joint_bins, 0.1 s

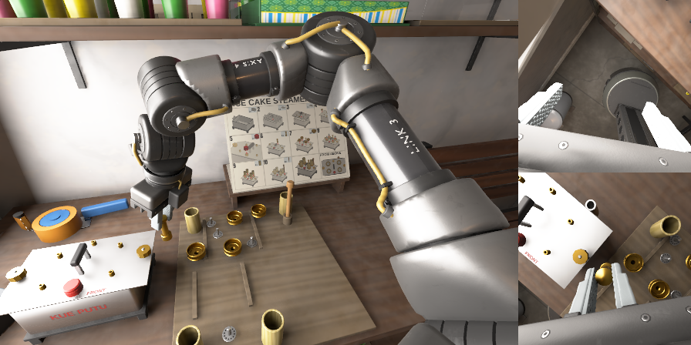R joints 122 19 -109 105 -64 13 -35, 553 -96 192, 26 16 -95, 54 -84 0, 21. L joints -9 135 30 126 -72 44 155, 361 396 281, 0 0 -100, 10 -99 0, 110. Torso joints 604. Base. Head -34 32. Camera 124 -50 542, 70 -48 -52, -56 -83 0

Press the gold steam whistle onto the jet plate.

127 115 128 110 126 132 129 0 128 128 128 128 128 128 128 255 128 128 128 128 128 128
